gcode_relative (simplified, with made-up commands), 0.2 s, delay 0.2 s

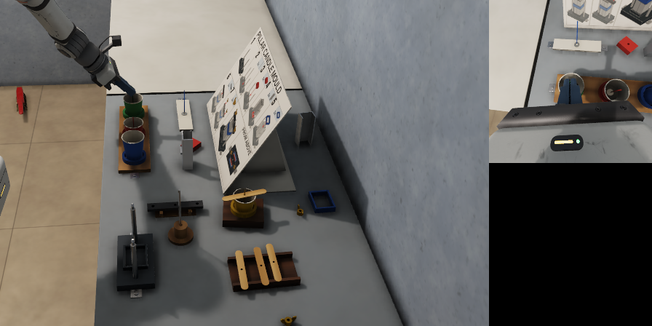R 428 553 896, 63 15 -76, 24 -97 0, 1. Base. Camera 580 -945 1821, 10 78 -62, 99 -8 6

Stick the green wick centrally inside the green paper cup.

G91 G1 X0.6 Y-0.3 Z-4.1 A0.0 B0.0 C0.0 S0.0
